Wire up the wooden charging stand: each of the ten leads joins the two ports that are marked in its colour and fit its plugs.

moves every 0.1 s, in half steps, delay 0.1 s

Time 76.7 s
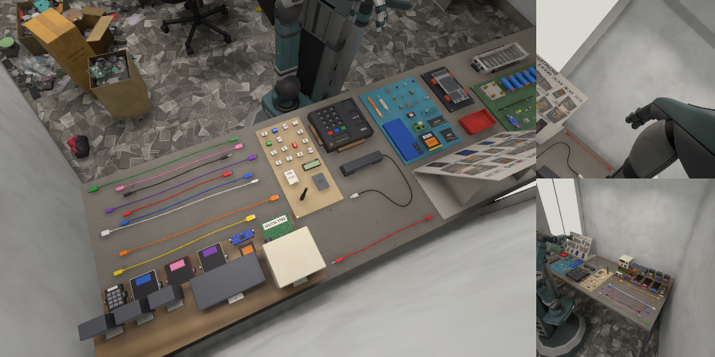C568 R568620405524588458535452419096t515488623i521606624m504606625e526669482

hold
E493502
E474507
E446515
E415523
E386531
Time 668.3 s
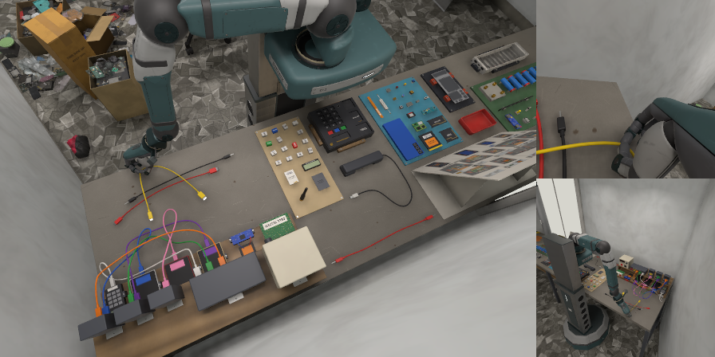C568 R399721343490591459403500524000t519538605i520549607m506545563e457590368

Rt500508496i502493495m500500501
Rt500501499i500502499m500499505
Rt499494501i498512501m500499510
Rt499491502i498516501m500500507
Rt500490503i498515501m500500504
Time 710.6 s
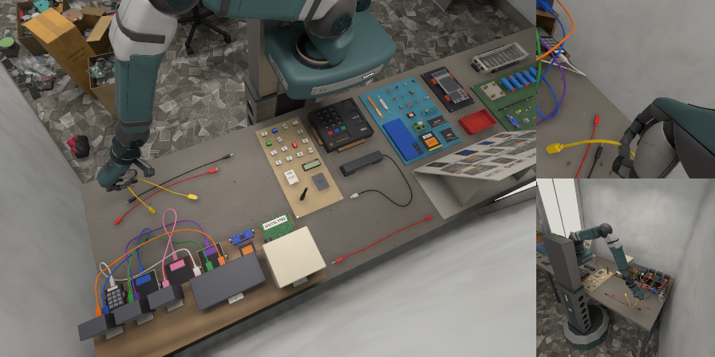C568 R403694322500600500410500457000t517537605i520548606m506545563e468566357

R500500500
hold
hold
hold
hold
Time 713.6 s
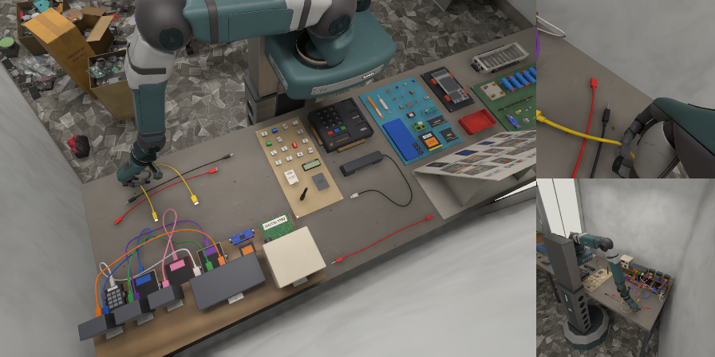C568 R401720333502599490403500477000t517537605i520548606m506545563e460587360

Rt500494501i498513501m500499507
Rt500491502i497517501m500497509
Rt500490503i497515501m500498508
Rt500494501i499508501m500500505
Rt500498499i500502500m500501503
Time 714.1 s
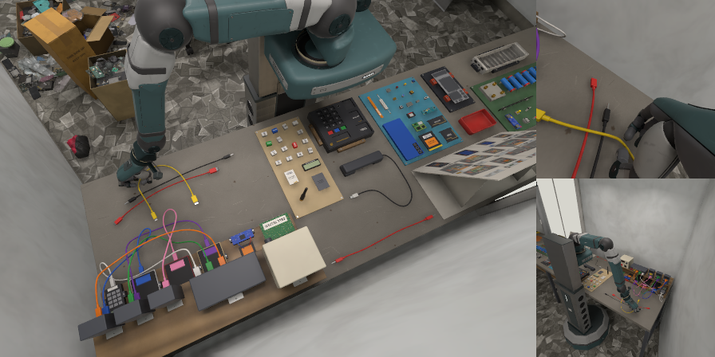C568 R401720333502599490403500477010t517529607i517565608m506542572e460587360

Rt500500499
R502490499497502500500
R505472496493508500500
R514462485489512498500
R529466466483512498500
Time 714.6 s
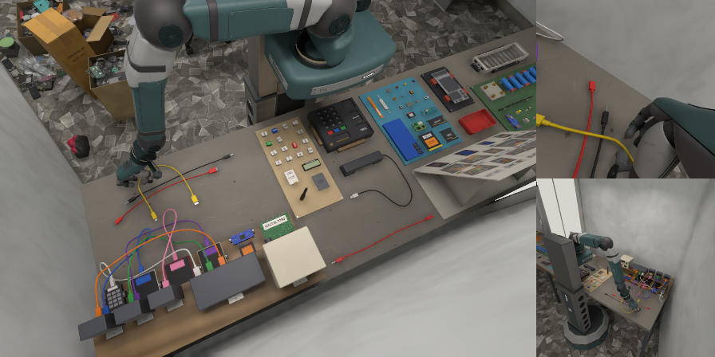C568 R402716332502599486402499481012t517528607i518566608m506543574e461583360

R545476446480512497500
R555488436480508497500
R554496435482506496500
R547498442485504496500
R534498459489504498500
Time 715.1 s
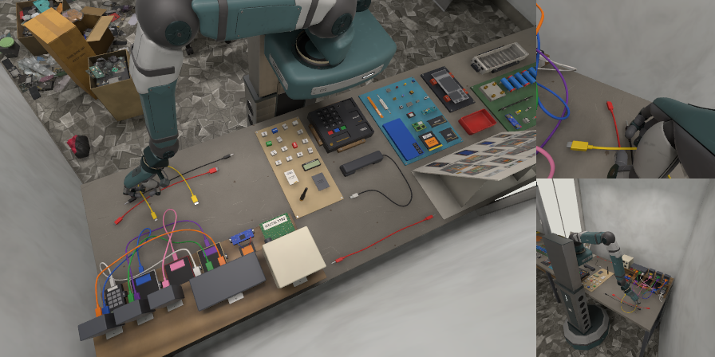C568 R414712316503595470401500490012t517528607i518566608m506543574e466579351

R517500480494502499500
R505500494
hold
R500500500500500500500
R499502496503496500500
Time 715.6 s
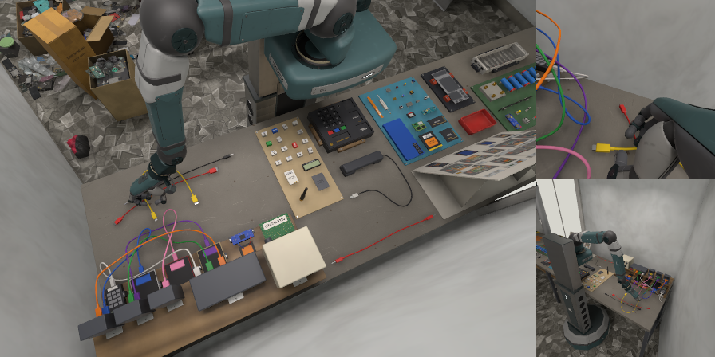C568 R417712313503594466400500491012t517528607i518566608m506543574e467579350

R499508488508488501500
R497514482512482503500
R495518476515478504500
R496524478517476502500
R496530481515478504500
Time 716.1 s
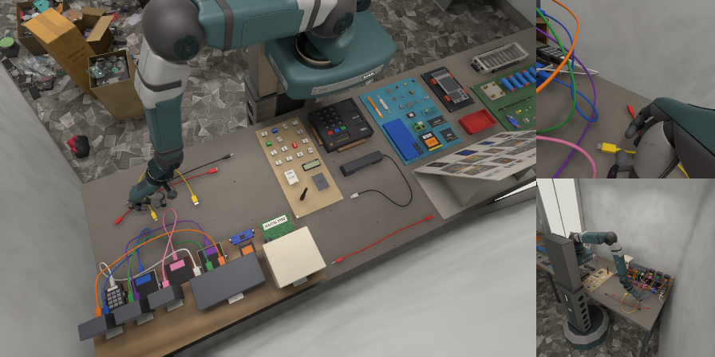C568 R416715309505597477403500477012t517528607i518566608m506543574e467583347

R498534487510484503500
R500532493
R502524499
R500512500500500500500
R500502500
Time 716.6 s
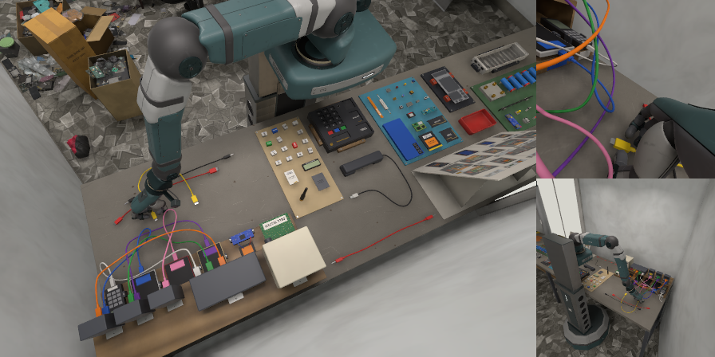C568 R416723307506598483405500468012t517528607i518566608m506543574e467590346

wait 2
R500498500t500505500i500495500
R500496500
hold
Ri500495500
R497500500493510498500i500495500
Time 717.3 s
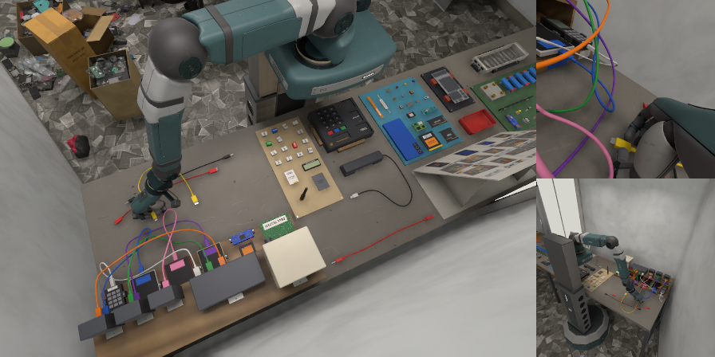C568 R416722307506598483405500468005t517533607i518561608m506543574e467589346

R496500501485520496500t500499500
R494502502482524496500t500496500i500495500
R493502500479526496500t500500499i500499499
R491502502478526497500t501504498i501498498m500500497
R491502502478524497500
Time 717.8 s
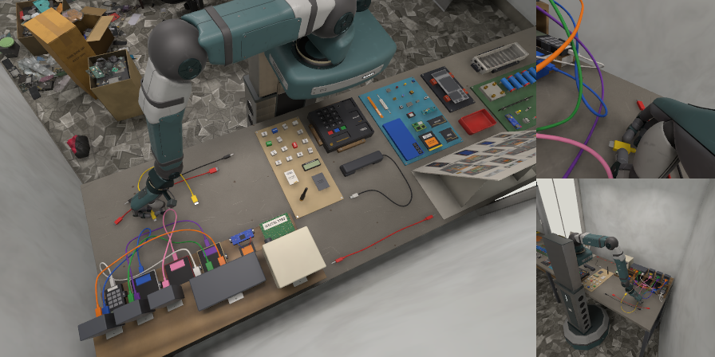C568 R414723306505594468401500486004t517531606i519556608m506543574e466592346

R491502502477524500500t501505498m500500497
R491502502476524501500t500503499i500497499m500500497
R491502502474522502500m500500497
R491502502474522502500m500500497
R491502502472520503500m500500497
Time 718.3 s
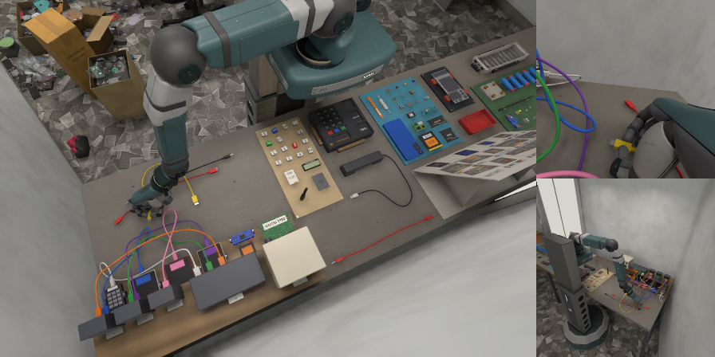C568 R412722306495584447400500508001t518534606i518557607m507543569e465596347

R492502499472518503500
R492502499474516505500m500500497
R493504500479512506500m500501498
R494504499496502501500
R497504500513494498500m500501499
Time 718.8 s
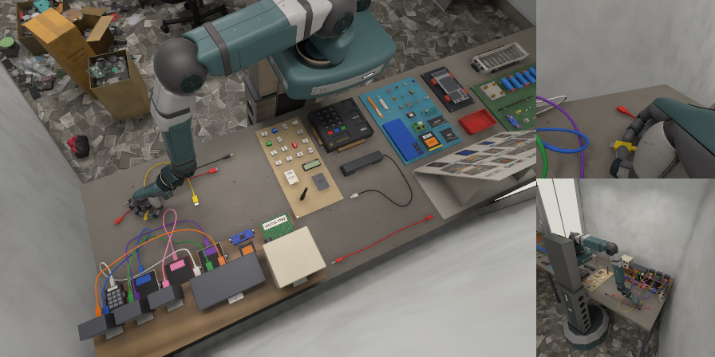C568 R409722305484571431403500522002t518534606i519557608m507544565e465602348

R499504498519488496500
R499506498519488496500
R500506500513492498500
hold
hold
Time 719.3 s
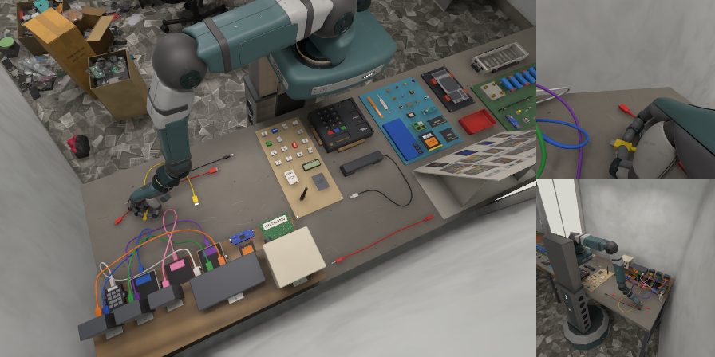C568 R409723305491580440401500515002t519534606i519557607m507544565e465599348

Rt499505497i501495498
Rt499512494i502489495m500500501
Rt501519488i504483489
R500500500t501522486i504480487m500500499
R498476504t501523485
R495444506500502500500i504479486
R495416506i505479485m500501499
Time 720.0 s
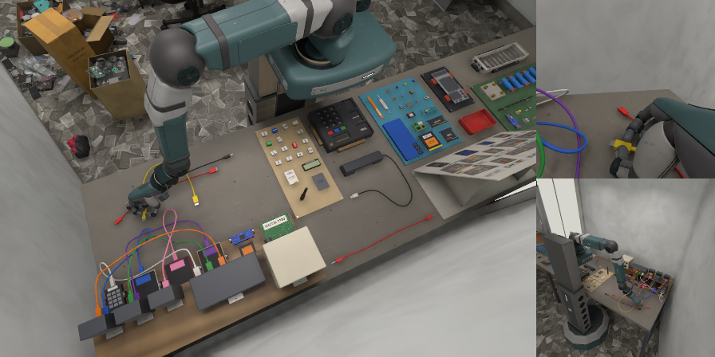C568 R408717306490580441401500516001t518534607i519556608m507544564e464593349

R501402504
R506396495502498499500
R515398484503494500500
R530410463503490500500
R541424444503486500500
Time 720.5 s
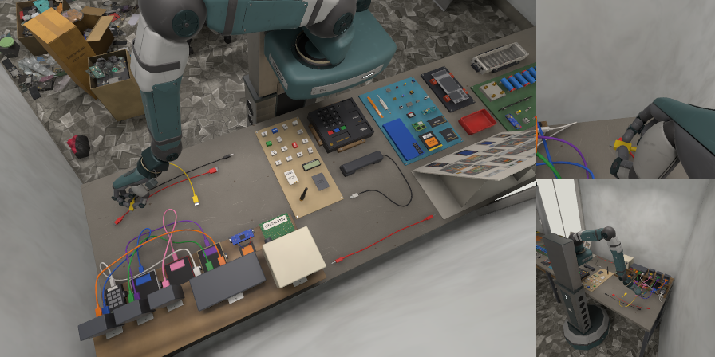C568 R411691303492580441401499512002t518534607i518556609m507545563e471568350

R549446428501482502500
R556464418501480502500
R558474411501480502500
R559482408503478500500
R559494408503478500500
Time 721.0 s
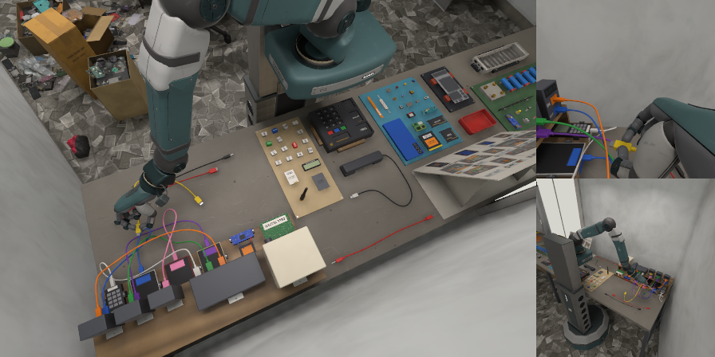C568 R426681282502582442400498493002t518534607i518556609m507545563e482560342

R556504408500480500500
R553514410500482500500
R546520415500482500500
R536524428500486500500
R525520444498490501500
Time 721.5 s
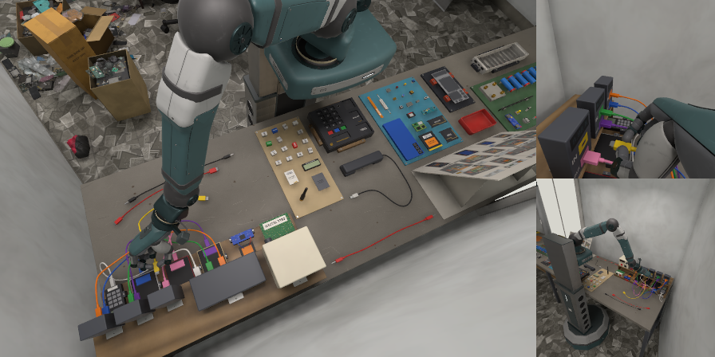C568 R439685259511582444403498477002t518534607i518556609m507545563e488567331

R513510468
hold
R502500499500500500500
Ri505479483m500500499
hold
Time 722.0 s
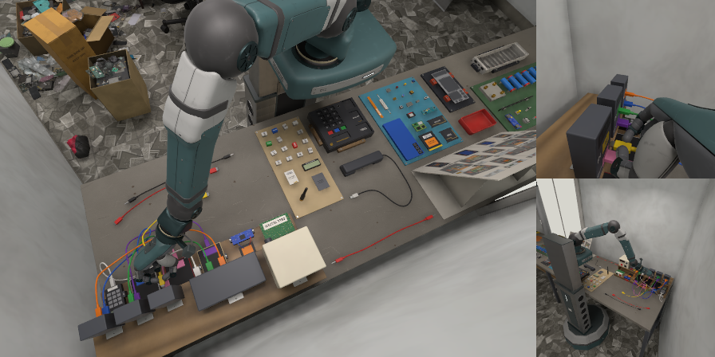C568 R441686255512582444403497475002t518534607i518556609m507545563e489569329

hold
hold
hold
R499500498
R499500496
R499500496
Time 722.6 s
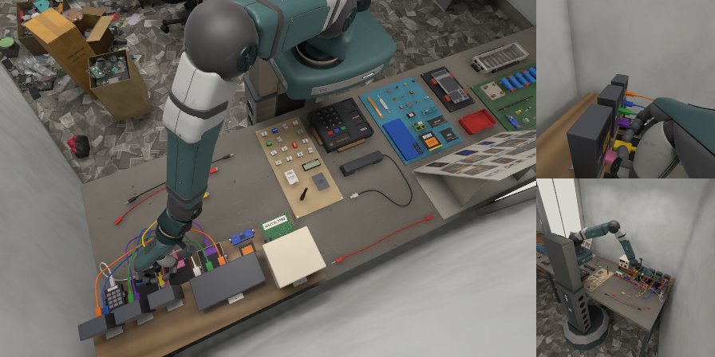C568 R440686255512582444403497475002t518534607i519556609m507545562e489570329

R499500496
R500500497500500500500
hold
hold
hold
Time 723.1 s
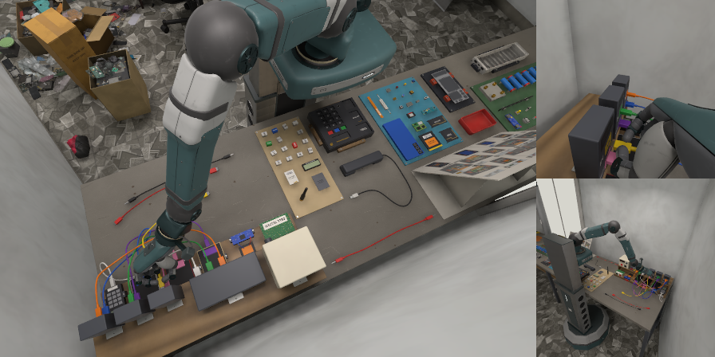C568 R440686254513582444403497474002t518534607i519556609m507545562e489570329

R502500499
R500502497
R500502497
hold
R502500496
R504500495500498500500
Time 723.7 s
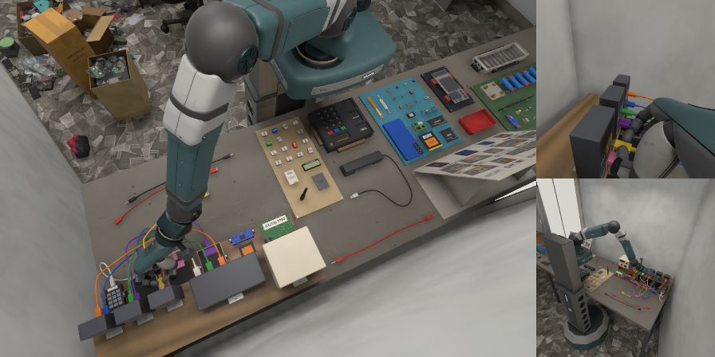C568 R441686254513582444403498474002t518534607i519557609m507545562e489570328

R504500495
R502500493
hold
hold
hold
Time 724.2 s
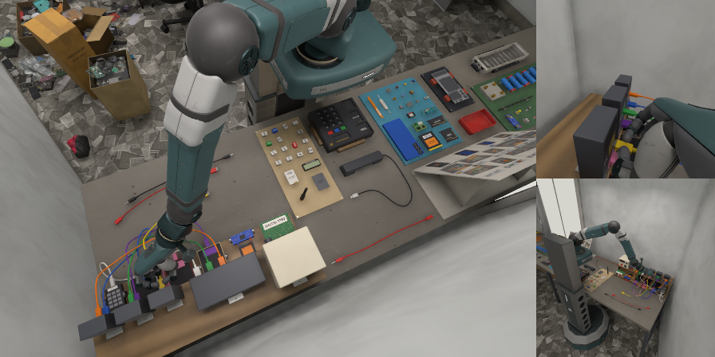C568 R441686253513582444404498474001t516535607i519557609m507545562e489570328

R500500500
R498500501
R498502504
R498502507500500500500
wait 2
R500500500500500500500
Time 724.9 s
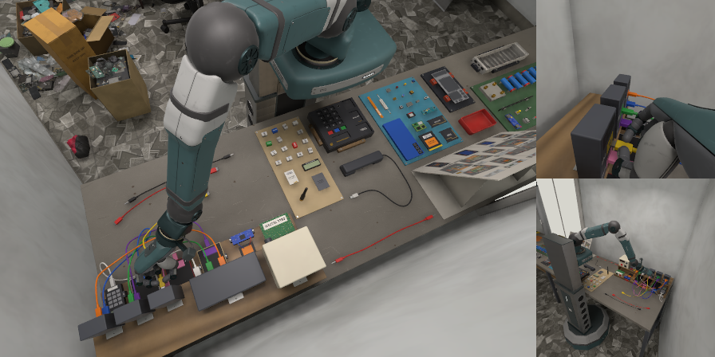C568 R441687254513582444403497474001t516535607i519557609m507545562e489570328

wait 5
R500498497
Rt504522486i505478482
R502500499
hold
hold
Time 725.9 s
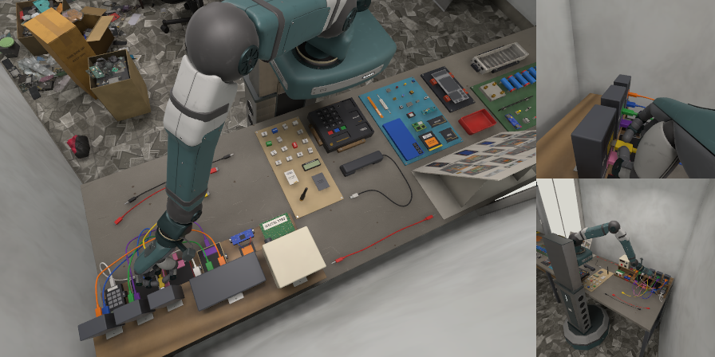C568 R441686253513582444403497474001t516535607i519557609m507545562e489570328

hold
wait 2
R502502499
hold
R500502497
R502500496
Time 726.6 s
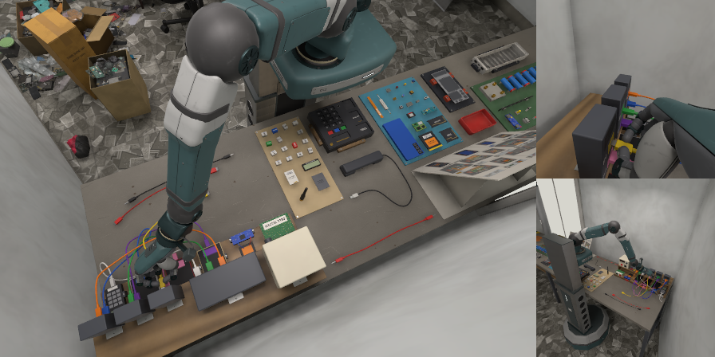C568 R441687253513582444403497474001t516535607i519557609m507545562e489570328

R502500496500498500500
R501500494
R502500493
hold
hold
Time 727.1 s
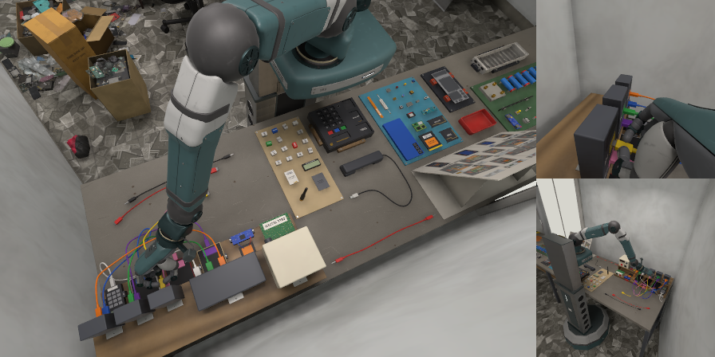C568 R441686253513582444404498474001t516535607i519557609m507545562e489570328

R502498496
hold
R502496496
hold
R504496495
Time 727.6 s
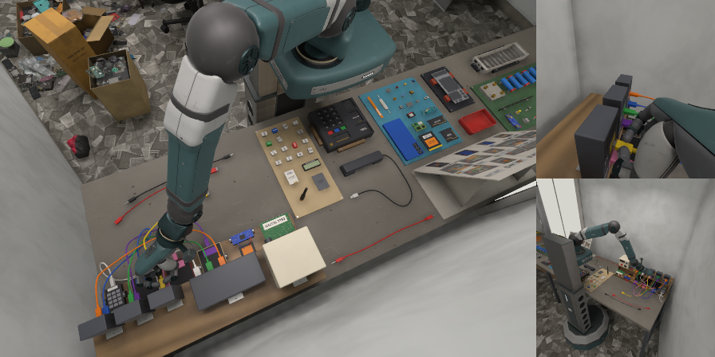C568 R441686253513582444404498474001t516535607i518557609m507545562e489570328

R504496495
hold
hold
R504498495502500499500
R504498495503500498500t506522487
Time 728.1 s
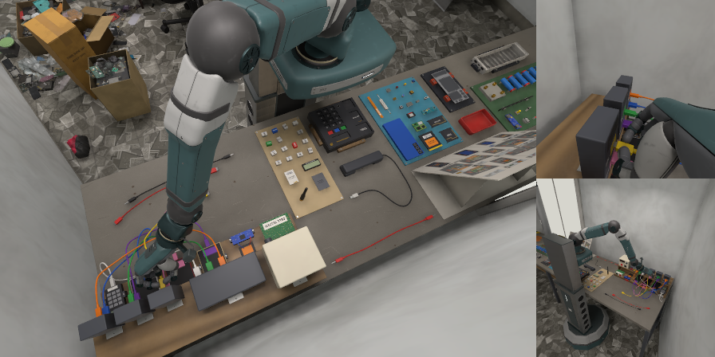C568 R442686253514582444404498474001t515535607i519557609m507545562e490570328

R505498494502500496500
hold
hold
R504498492500500500500
hold
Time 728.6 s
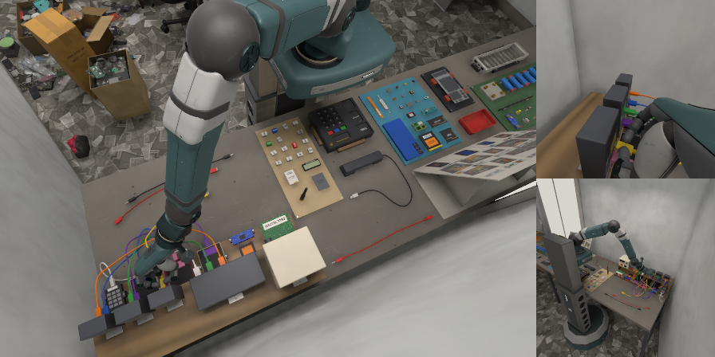C568 R442686253515582445403501475002t516535607i518557609m507545562e490569328

hold
R501498492
hold
R500498493
R498498491
